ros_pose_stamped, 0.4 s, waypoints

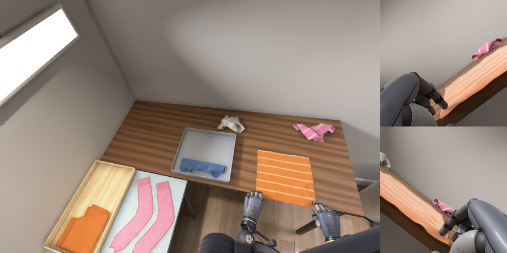R 373 -163 1, 70 10 -70, 70 11 71, 15, tips 15 26 125, 16 67 126, 6 44 74, -10 40 66, -22 39 60. L 381 78 1, 70 -14 -71, -69 14 -71, 13, tips 15 -27 124, 15 -67 125, 7 -44 74, -10 -40 66, -21 -39 59. Base. Camera 54 213 972, 58 24 -78, 21 -97 -14
right_pose: {position: {x: 0.3728, y: -0.1629, z: 0.0007}, orientation: {x: 0.602, y: 0.700, z: 0.290, w: 0.252}}
right_gripper: {position: 0.0145}
right_thumb: {thumb_x: 0.0153, thumb_y: 0.0258, thumb_z: 0.1245}
right_index: {index_x: 0.0156, index_y: 0.0671, index_z: 0.1258}
right_middle: {middle_x: 0.0061, middle_y: 0.0436, middle_z: 0.0742}
right_ring: {ring_x: -0.0102, ring_y: 0.0400, ring_z: 0.0659}
right_little: {little_x: -0.0216, little_y: 0.0388, little_z: 0.0596}
left_pose: {position: {x: 0.3812, y: 0.0780, z: 0.0013}, orientation: {x: -0.585, y: 0.715, z: -0.297, w: 0.243}}
left_gripper: {position: 0.0134}
left_thumb: {thumb_x: 0.0152, thumb_y: -0.0269, thumb_z: 0.1239}
left_index: {index_x: 0.0155, index_y: -0.0669, index_z: 0.1252}
left_middle: {middle_x: 0.0068, middle_y: -0.0435, middle_z: 0.0738}
left_ring: {ring_x: -0.0100, ring_y: -0.0402, ring_z: 0.0665}
left_little: {little_x: -0.0212, little_y: -0.0394, little_z: 0.0593}
base: {forward: 0.0000, left: 0.0000, turn_left: 0.000}

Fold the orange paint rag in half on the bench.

right_pose: {position: {x: 0.3729, y: -0.1630, z: -0.0018}, orientation: {x: 0.602, y: 0.700, z: 0.290, w: 0.252}}
right_gripper: {position: 0.0143}
right_thumb: {thumb_x: 0.0157, thumb_y: 0.0255, thumb_z: 0.1245}
right_index: {index_x: 0.0154, index_y: 0.0676, index_z: 0.1258}
right_middle: {middle_x: 0.0057, middle_y: 0.0439, middle_z: 0.0736}
right_ring: {ring_x: -0.0103, ring_y: 0.0404, ring_z: 0.0660}
right_little: {little_x: -0.0213, little_y: 0.0388, little_z: 0.0597}
left_pose: {position: {x: 0.3814, y: 0.0779, z: -0.0008}, orientation: {x: -0.584, y: 0.715, z: -0.297, w: 0.243}}
left_gripper: {position: 0.0137}
left_thumb: {thumb_x: 0.0152, thumb_y: -0.0266, thumb_z: 0.1239}
left_index: {index_x: 0.0153, index_y: -0.0672, index_z: 0.1252}
left_middle: {middle_x: 0.0063, middle_y: -0.0436, middle_z: 0.0745}
left_ring: {ring_x: -0.0100, ring_y: -0.0402, ring_z: 0.0667}
left_little: {little_x: -0.0215, little_y: -0.0395, little_z: 0.0587}
